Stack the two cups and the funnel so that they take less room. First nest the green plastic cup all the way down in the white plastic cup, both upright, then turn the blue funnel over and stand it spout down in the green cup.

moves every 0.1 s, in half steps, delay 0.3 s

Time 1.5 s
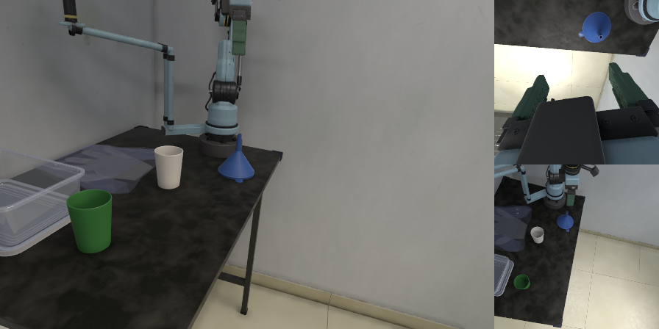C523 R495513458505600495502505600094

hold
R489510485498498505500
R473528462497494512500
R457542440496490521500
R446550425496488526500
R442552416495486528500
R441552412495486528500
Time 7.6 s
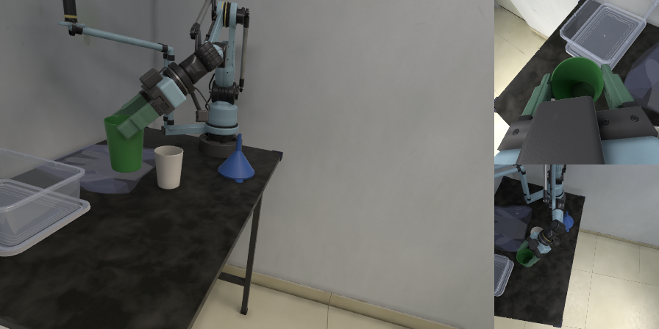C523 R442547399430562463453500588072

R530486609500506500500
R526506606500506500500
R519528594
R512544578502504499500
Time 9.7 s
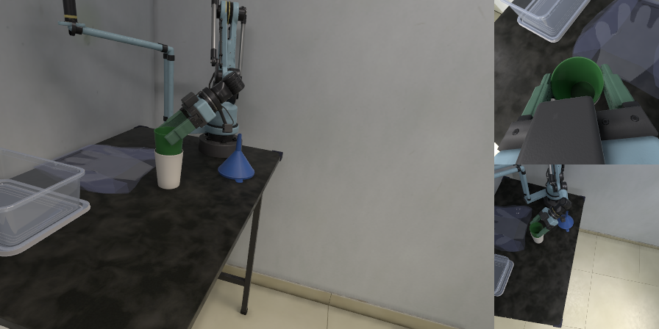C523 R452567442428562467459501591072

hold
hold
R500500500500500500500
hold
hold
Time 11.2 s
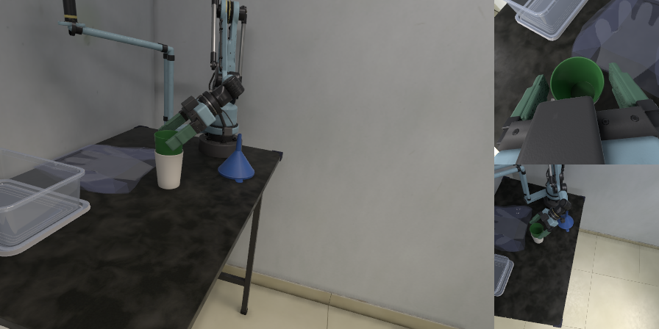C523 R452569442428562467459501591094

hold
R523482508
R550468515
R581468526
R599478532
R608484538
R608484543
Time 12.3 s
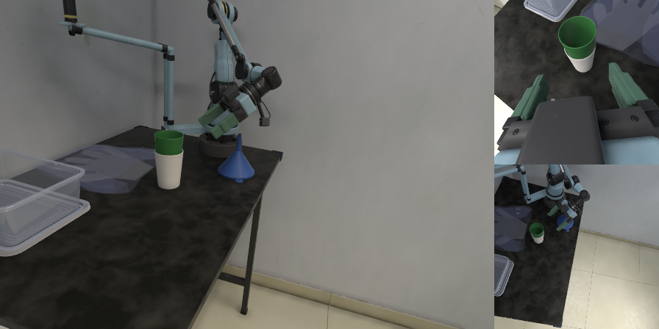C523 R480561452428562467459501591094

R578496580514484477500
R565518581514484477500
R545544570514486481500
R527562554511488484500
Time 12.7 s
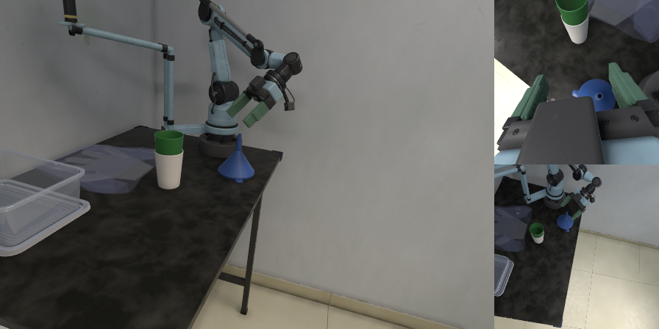C523 R499556465438571466451500587094

R506564528507494491500
R491556508
R488532498
hold
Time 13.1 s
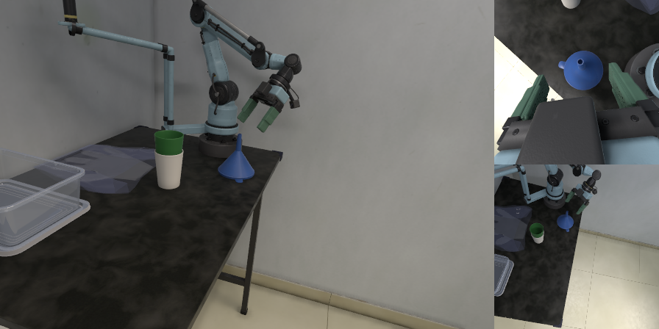C523 R507563477450579466444500583094

hold
hold
R488522492500500500460
R478542483500500500460
R474544481500500500460
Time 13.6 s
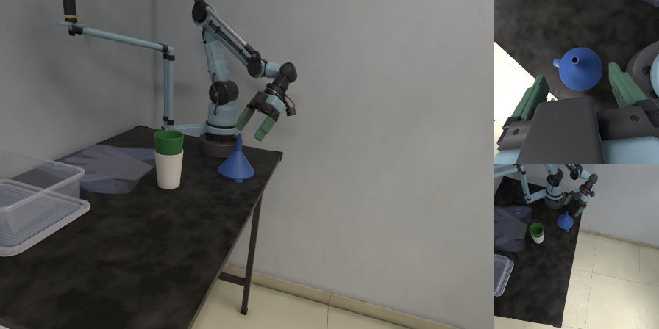C523 R506570478451581467443500582094

R478534485
R488518492
R497506497500498500460
R500500500500500500473
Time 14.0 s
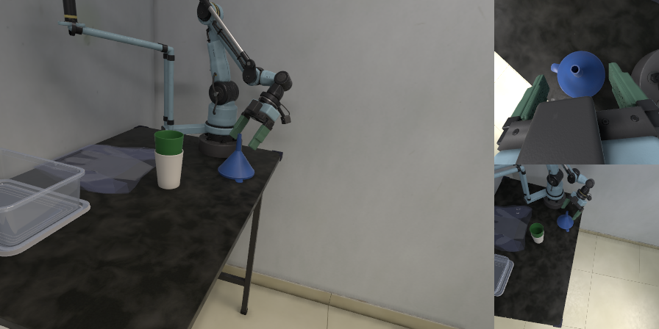C523 R502577475451581467443500582089

hold
hold
hold
hold
hold
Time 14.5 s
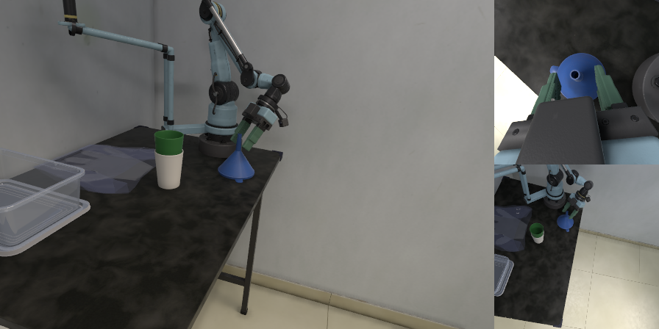C523 R501579475451581467443500582054

hold
hold
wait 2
R500500500500500500460
hold
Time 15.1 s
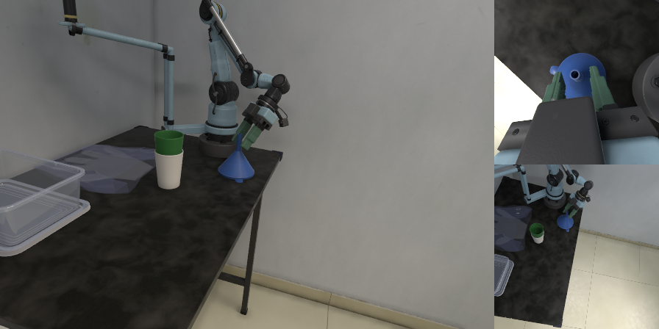C523 R501579475451581467443500582040

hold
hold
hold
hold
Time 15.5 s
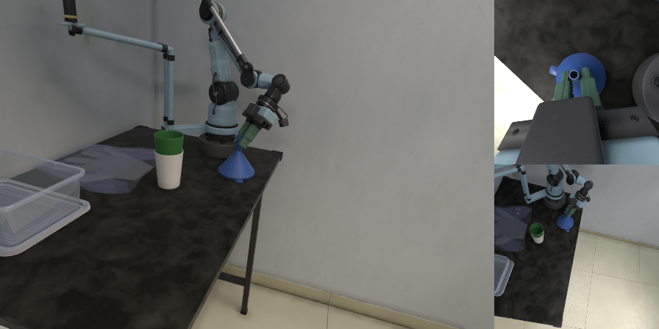C523 R501579475451581467443500582017

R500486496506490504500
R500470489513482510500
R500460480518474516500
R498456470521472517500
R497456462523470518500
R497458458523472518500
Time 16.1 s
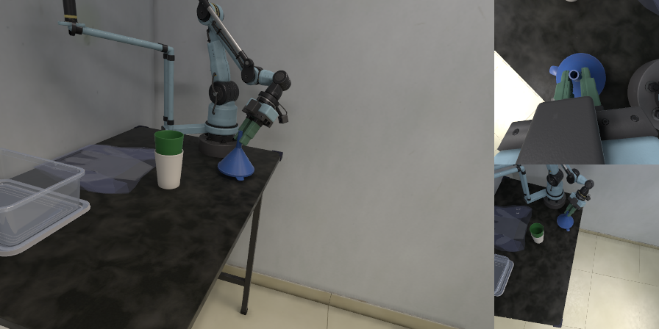C523 R501575473451581468437493577017

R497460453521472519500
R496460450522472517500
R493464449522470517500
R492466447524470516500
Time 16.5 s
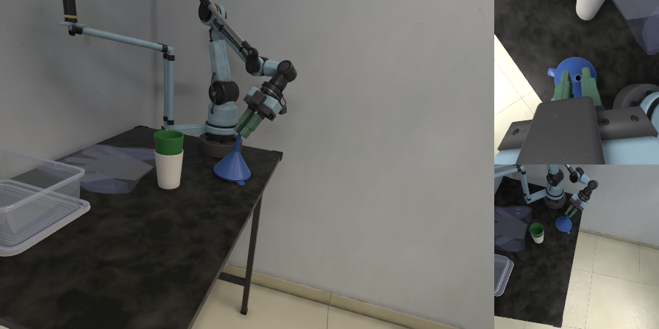C523 R500567466447579470425473560018

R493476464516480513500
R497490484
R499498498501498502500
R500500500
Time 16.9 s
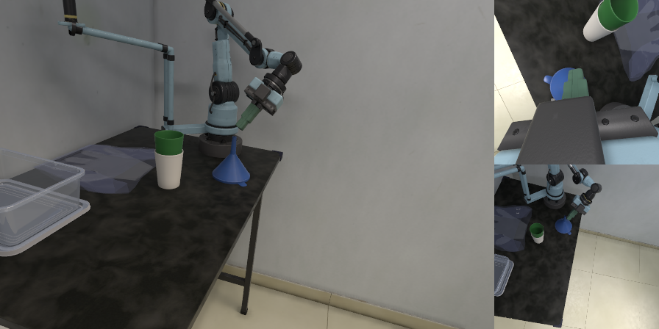C523 R499559455444578472419456539000

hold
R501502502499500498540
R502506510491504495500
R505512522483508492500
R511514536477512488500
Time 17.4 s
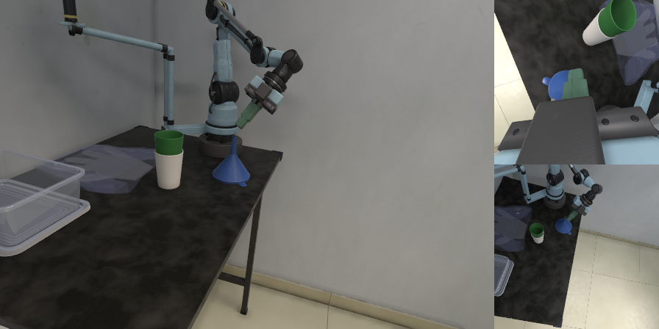C523 R499559454443578472419454537000

R517514549474514485500
R519514559471514484500
R520514561471514484500
R515516555471514484500
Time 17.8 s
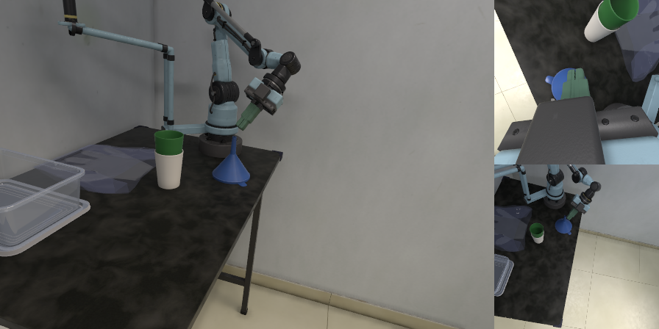C523 R500561458446578467419462545008

R510518544473514483500
R501524528477512486500
R495530513480512489500
R488534497485508491500
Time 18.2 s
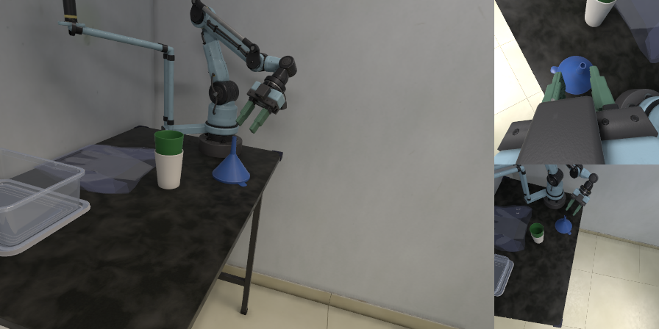C523 R504563470451575456421482558040

R484532487491506493500
R488522488
hold
R499500498500500500500
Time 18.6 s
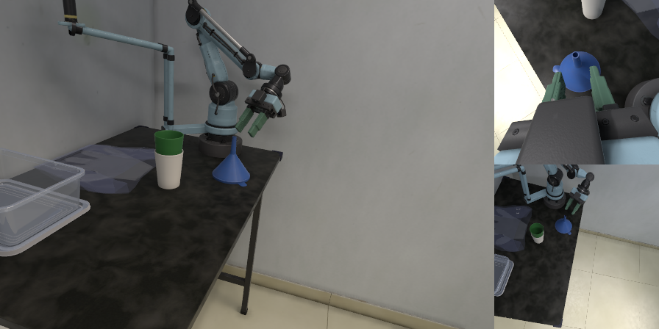C523 R503569473453572449424497565040

hold
R500500500
R493510494
R483528481
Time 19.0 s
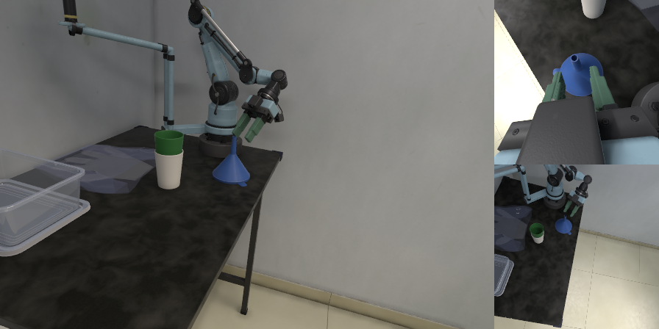C523 R501572472454572448425500567040

R477538473
R478536475
R484522483
R492510492
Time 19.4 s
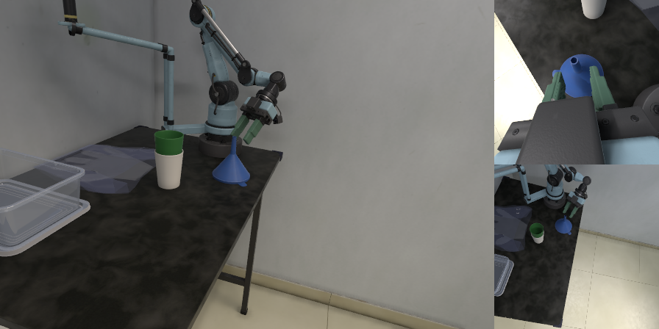C523 R500574470454572448425500567040

hold
hold
R500500500
R500500500500500500460
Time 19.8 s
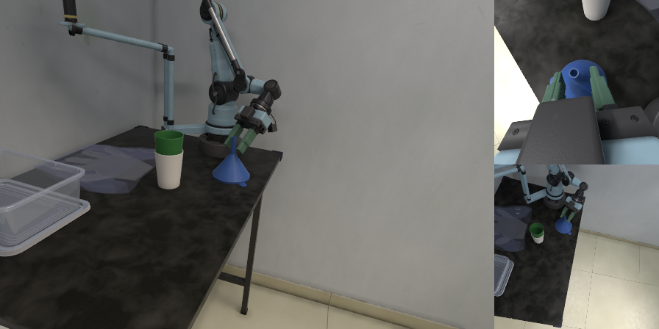C523 R496579466454572448425500567040

hold
hold
hold
hold
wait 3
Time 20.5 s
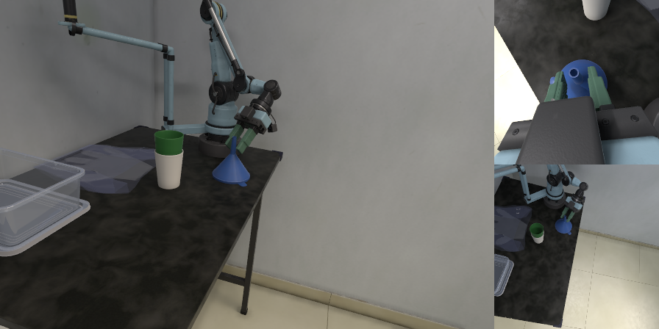C523 R496579466454572448425500567028

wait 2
R500484496506494508500
R501466491513486514500
R500456485518480521500
R500456476521476524500
R502460469522476525500
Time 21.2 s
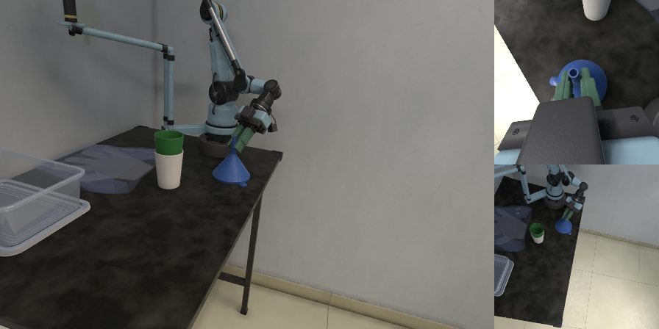C523 R496579466454572448425500566017

R502466464522476525500
R500472461521476524500
R500474459523476523500
R500476459525478522500
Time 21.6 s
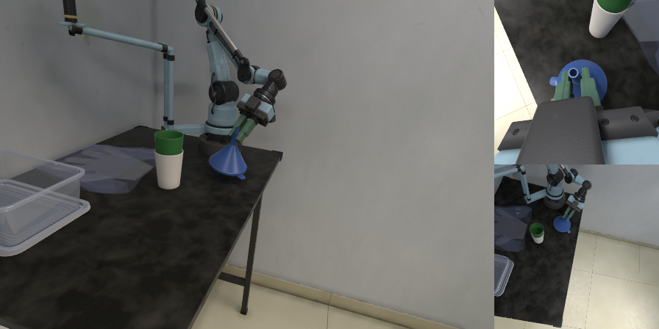C523 R497570462450572452417477552017

R499478457525478522500
R499480457525476522500
R499482457525476522500
R498484455525476522500
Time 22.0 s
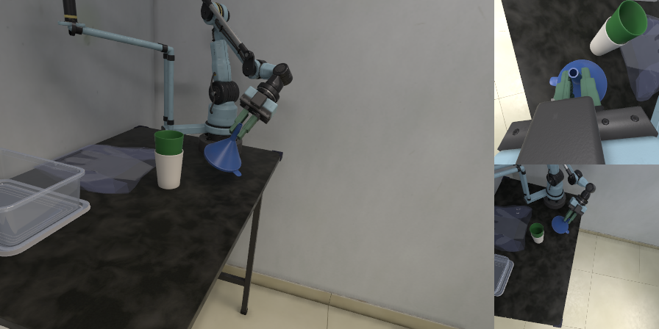C523 R497564454446571455416457532017

R496484456527476521500
R494486457527476521500
R494486457528478520500
R493488457528478519500
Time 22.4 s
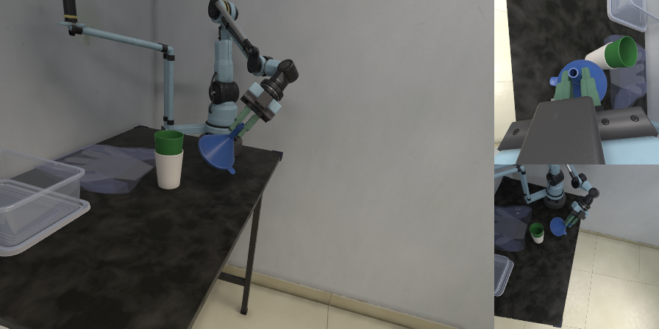C523 R496561444442570459420440509017

R491488458528478519500
R490492461528476519500
R489492459528476519500
R487494460529478518500
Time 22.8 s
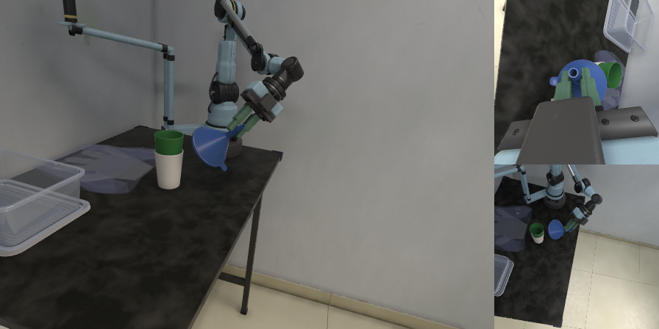C523 R495558436439570463430430484017

R485496461529478518500
R483500461530478515500
R482502464530478515500
R481504465530478515500
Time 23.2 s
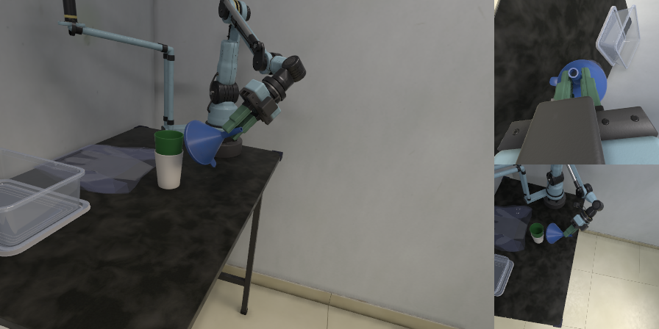C523 R493556427436569467443428460017

R477506466530478515500
R475510467530478513500
R473514468532478513500
R471520469532478513500
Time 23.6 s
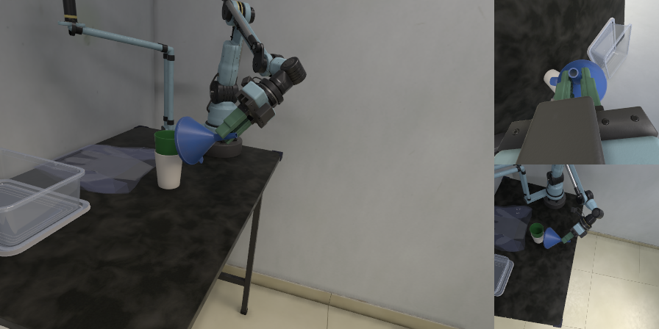C523 R490557421433569471457433439017

R468524470532476513500
R467528473532478513500
R466534476533478512500
R467542479533480512500
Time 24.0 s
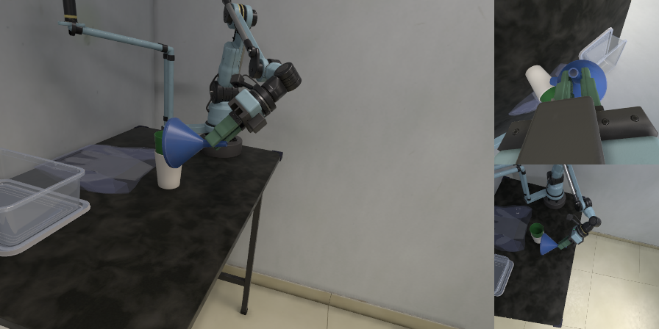C523 R483560413431568477476448418017

R468548481531480511500
R472556486529482507500
R478558490524484505500
R486560493515490504500
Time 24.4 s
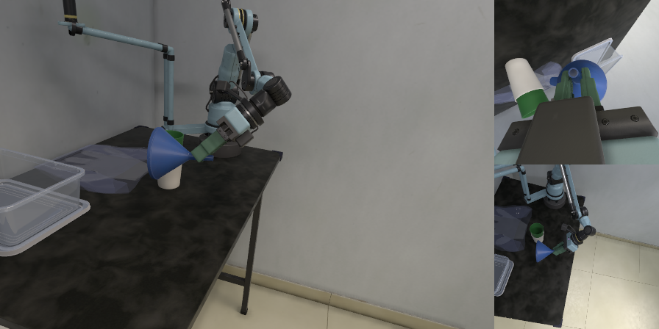C523 R477566408428567482493467406017

R491554495508494503500
R497534499
R500514500
hold
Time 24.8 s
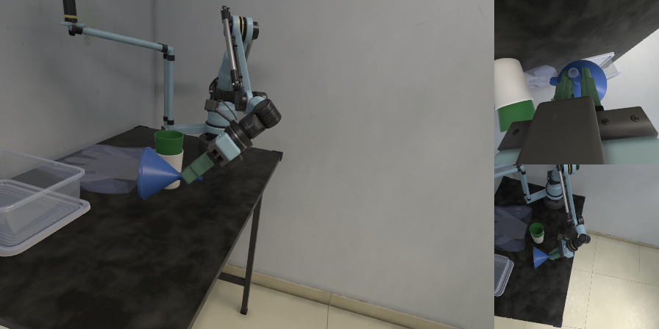C523 R472577406427567485504482402017

hold
hold
R500514500
R502530499
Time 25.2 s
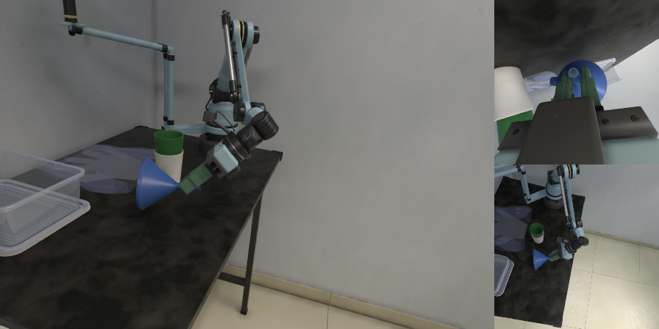C523 R471583406427567485506484401017

R506540499
R512540497
R514538496
R513534494
R509528496
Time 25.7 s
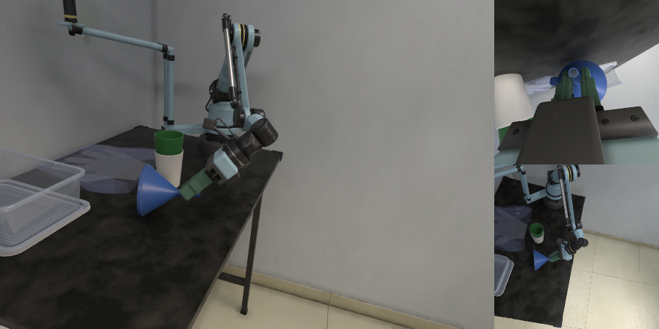C523 R472588406427566485506484401017

R507522497
hold
R502504499
hold
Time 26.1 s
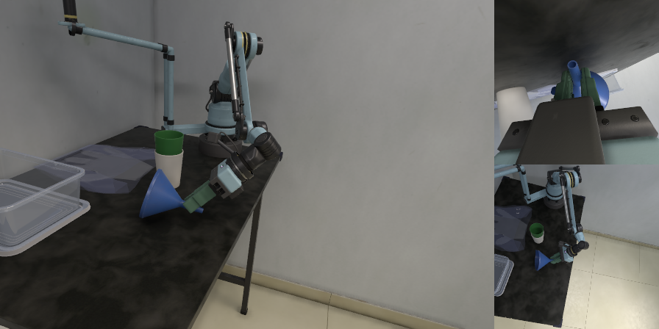C523 R474594405426566485506484401017

R500502500499500498500
hold
R500500500499500498512
hold
hold
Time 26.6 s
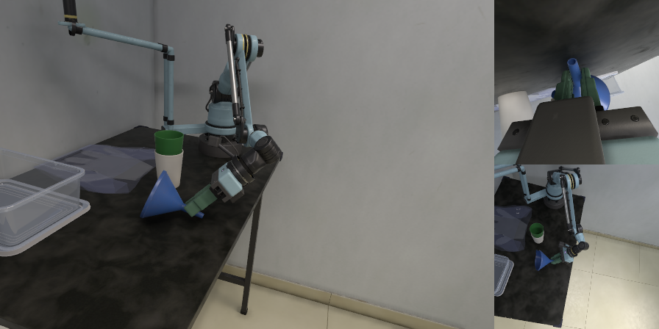C523 R475596405427566485506484401017

hold
hold
hold
hold
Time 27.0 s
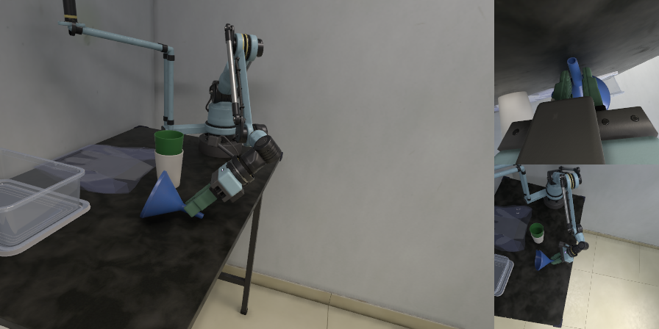C523 R475596404427567485505484402027

hold
hold
hold
hold
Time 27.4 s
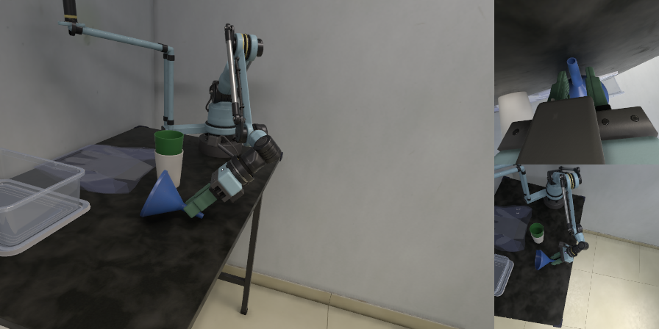C523 R475596404427567485505484402029

hold
R507480501499492494500
R512460503498484486500
R508444508495476478500
R499438509493474475500
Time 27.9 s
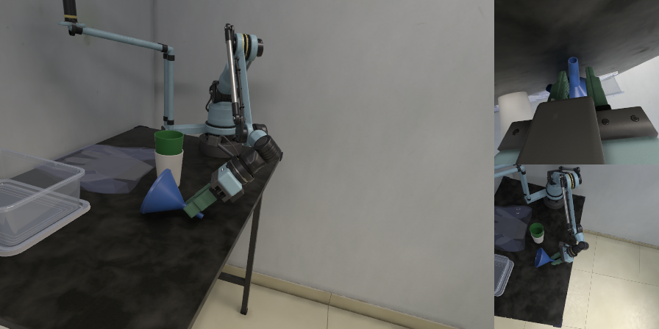C523 R475596404427567485505484402029

R490436513493472475500
R481438512495472474500
R471442514495470474500
R467446514493472475500
